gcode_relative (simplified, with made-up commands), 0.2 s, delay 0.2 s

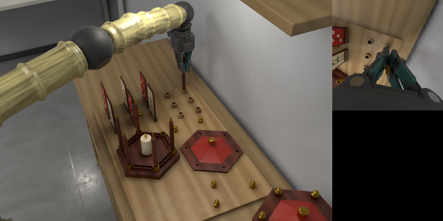R 1019 26 144, 0 -1 -100, 97 -24 0, 7. Base. Camera 274 -974 974, 41 64 -65, 81 -58 -5

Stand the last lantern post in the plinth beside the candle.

G91 G1 X-17.9 Y-14.9 Z26.6 A0.0 B0.0 C0.0 S0.0
